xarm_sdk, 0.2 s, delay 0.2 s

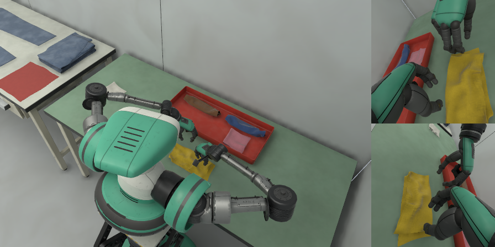R 376 -63 108, 7 -2 -100, 44 90 1, 34, tips 15 22 125, 24 71 125, 6 72 125, -10 40 66, -22 39 59. L 442 74 105, -6 -5 -100, -53 85 -1, 34, tips 15 -22 125, 24 -71 126, 6 -72 125, -10 -40 66, -22 -39 60. Base. Camera -324 -413 1274, 55 36 -76, 57 -82 3
right.set_servo_cartesian([376.1, -63.0, 107.8, 179.4, 4.2, 153.6])
right.set_gripper_position(304)
right.move_thumb(14.6, 22.0, 124.8)
right.move_index(23.6, 71.2, 125.3)
right.move_middle(5.9, 71.5, 125.3)
right.move_ring(-10.0, 40.5, 66.1)
right.move_little(-21.7, 38.8, 59.4)
left.set_servo_cartesian([441.5, 74.0, 105.4, -179.4, -4.7, -148.3])
left.set_gripper_position(305)
left.move_thumb(14.7, -22.0, 124.6)
left.move_index(23.8, -71.4, 125.7)
left.move_middle(6.5, -71.5, 125.3)
left.move_ring(-9.8, -40.3, 66.0)
left.move_little(-21.6, -38.7, 59.8)
base.move(0.0, 0.0, 0.0)

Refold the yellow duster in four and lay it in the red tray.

right.set_servo_cartesian([371.2, -32.3, 104.5, 179.2, 6.5, 166.9])
right.move_thumb(14.6, 22.7, 124.7)
right.move_index(23.6, 71.3, 125.3)
right.move_middle(5.8, 71.6, 125.2)
right.move_ring(-10.0, 40.4, 65.9)
right.move_little(-21.5, 38.8, 59.4)
left.set_servo_cartesian([450.4, 48.5, 101.8, -179.0, -1.6, -162.3])
left.set_gripper_position(307)
left.move_thumb(14.7, -21.4, 124.6)
left.move_index(23.8, -71.4, 125.6)
left.move_middle(6.5, -71.6, 125.3)
left.move_ring(-9.8, -40.3, 66.2)
left.move_little(-21.3, -38.6, 59.4)
base.move(-0.1, 0.1, 0.0)
